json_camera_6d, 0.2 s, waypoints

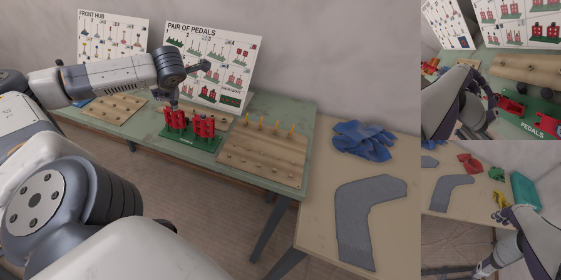R 574 304 96, 0 70 72, 74 -49 47, 96, tips 15 -12 123, 21 106 124, 4 106 125, -13 107 122, -28 104 102. L -127 -110 695, 0 70 72, 42 65 -63, 0, tips 19 -36 106, 18 -59 109, 7 -43 64, -9 -41 57, -21 -40 52. Base. Head 47 46. Camera 535, 0 -70 -72
{"right": {"position": [0.574, 0.304, 0.096], "rotation": [-0.677, -0.528, 0.513, 0.736, -0.485, 0.472], "gripper": 0.096, "thumb": [0.015, -0.012, 0.123], "index": [0.021, 0.106, 0.124], "middle": [0.004, 0.106, 0.125], "ring": [-0.013, 0.107, 0.122], "little": [-0.028, 0.104, 0.102]}, "left": {"position": [-0.127, -0.110, 0.695], "rotation": [0.907, -0.302, 0.292, 0.420, 0.652, -0.631], "gripper": 0.000, "thumb": [0.019, -0.036, 0.106], "index": [0.018, -0.059, 0.109], "middle": [0.007, -0.043, 0.064], "ring": [-0.009, -0.041, 0.057], "little": [-0.021, -0.040, 0.052]}, "base": [0.000, 0.000, 0.000], "head": [0.828, 0.800]}

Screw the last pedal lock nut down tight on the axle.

{"right": {"position": [0.574, 0.303, 0.097], "rotation": [-0.676, -0.528, 0.514, 0.737, -0.485, 0.471], "gripper": 0.096, "thumb": [0.015, -0.012, 0.123], "index": [0.021, 0.106, 0.124], "middle": [0.004, 0.106, 0.125], "ring": [-0.013, 0.107, 0.122], "little": [-0.028, 0.104, 0.102]}, "left": {"position": [-0.127, -0.109, 0.696], "rotation": [0.961, -0.199, 0.192, 0.277, 0.690, -0.669], "gripper": 0.001, "thumb": [0.022, -0.065, 0.082], "index": [0.026, -0.029, 0.083], "middle": [0.007, -0.045, 0.063], "ring": [-0.009, -0.041, 0.057], "little": [-0.022, -0.042, 0.050]}, "base": [0.000, 0.000, 0.000], "head": [0.827, 0.800]}
